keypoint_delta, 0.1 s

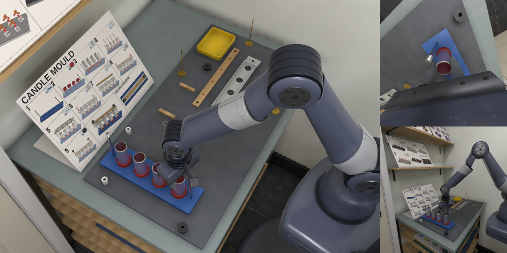R -20 1070 536, 0 100 0, -72 0 -70, 34. Base. Camera 1166, 1 83 56, 100 -1 0

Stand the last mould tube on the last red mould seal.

R500502500508499507492499492 B500500500
